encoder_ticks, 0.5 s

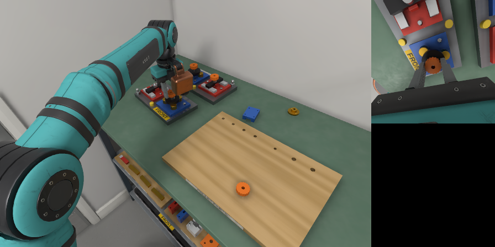R joints -38 19 75 0 85 132, 683 495 81, 0 0 -100, 100 -6 0, 34. Camera 359 -127 560, 38 63 -68, 81 -58 -8
1610,2269,2900,2048,3018,3549,34

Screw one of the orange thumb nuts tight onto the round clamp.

1610,2270,2900,2046,3019,3954,44
